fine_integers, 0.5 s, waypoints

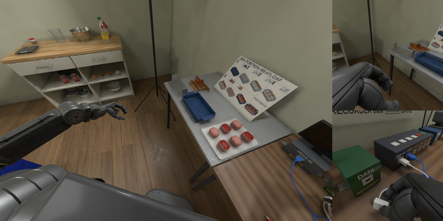R 305 -645 35, 55 -13 -82, -49 -85 -19, 4, tips 12 28 104, 20 45 106, 5 44 106, -8 34 49, -15 29 51. L 409 310 205, 14 -64 -76, -97 -25 4, 27, tips 12 -19 105, 20 -59 105, 5 -59 105, -8 -34 55, -18 -33 50. Base. Camera 126 19 637, 63 16 -76, 25 -97 0
30550,-64536,3514,-28454,8502,-9223,442,1178,2752,10424,1953,4495,10550,524,4413,10558,-791,3357,4920,-1545,2914,5058,40854,30974,20487,20533,-15625,7313,2710,1222,-1944,10450,1973,-5881,10511,494,-5949,10550,-795,-3381,5501,-1805,-3264,5019,0,0,0

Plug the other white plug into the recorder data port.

29125,-62859,6395,-21632,11063,-11129,0,1980,7083,7613,1463,2246,9308,296,2196,9013,-809,3365,4926,-1459,2925,5080,40880,30968,20480,20535,-15621,7303,2715,1235,-1905,10449,1971,-5885,10509,498,-6028,10544,-795,-3379,5428,-1792,-3271,5015,-6,0,3
